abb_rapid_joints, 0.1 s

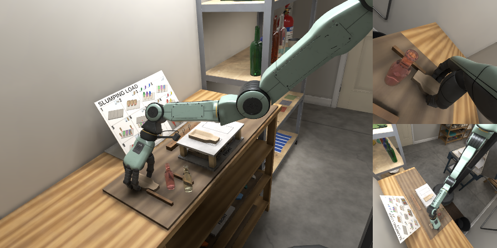R joints -14 37 48 33 -68 -81, 701 249 33, 14 -2 -99, 11 99 0, 50, tips 19 21 149, 31 90 150, 8 91 150, -13 48 78. Torso joints 761. Base. Camera 127 786 697, 47 -72 -50, -86 -50 -10
MoveAbsJ [-13.8,37.1,48.1,33.5,-67.8,-80.6], vmax, fine, tool0;
g_MoveTo 49.9;
Set_thumb [19.2,21.5,148.5];
Set_index [30.7,90.3,149.7];
Set_middle [8.3,90.7,149.6];
Set_ring [-13.4,48.3,78.0];
Set_torso [761.4];
Set_base [0.0,0.0,0.0];

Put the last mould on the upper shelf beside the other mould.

g_MoveTo 34.1;
Set_thumb [21.2,40.4,145.6];
Set_index [29.7,80.3,148.8];
Set_middle [7.8,80.7,147.6];
Set_ring [-13.4,48.3,74.3];
Set_base [-0.1,0.0,0.0];
